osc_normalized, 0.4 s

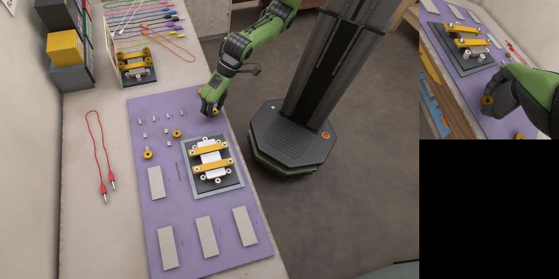R 569 -213 33, 0 0 -100, 99 -17 0, 20, tips 15 29 124, 24 65 126, 6 64 125, -10 41 58. Base. Camera 1007 78 728, -42 -29 -86, -59 81 1

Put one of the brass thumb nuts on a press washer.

[0.220, 0.237, 0.237, 0.000, -0.002, 0.181, 0.88, 0.000, 0.000, 0.000, 0.000, 0.000, 0.000, 0.000, 0.001, -0.006, -0.006, 0.005, -0.010, 0.000, 0.000, 0.000]
